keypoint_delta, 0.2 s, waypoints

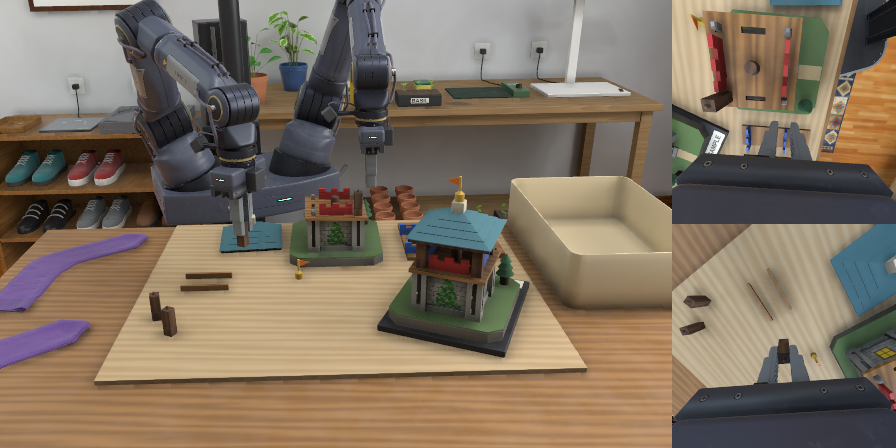R -179 455 1088, -1 100 0, 42 1 91, 15. L 66 439 1293, 0 100 -1, -2 1 100, 16. Base. Camera 588, -1 38 92, 100 2 0

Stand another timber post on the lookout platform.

R529482547509501513492500488 L548525509501501500501501500 B500500500
